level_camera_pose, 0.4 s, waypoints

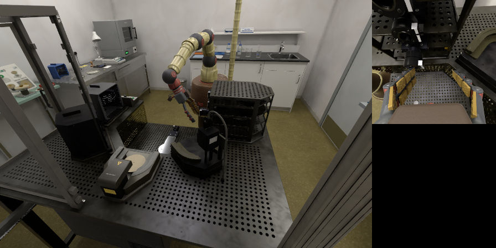R 36 531 888, 50 86 -12, -23 0 -97, 104. Base. Camera 882, -2 55 83, 100 4 0
R509633472550586488477500403104 B500500500

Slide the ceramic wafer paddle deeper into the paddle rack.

R519633470550586488476500403104
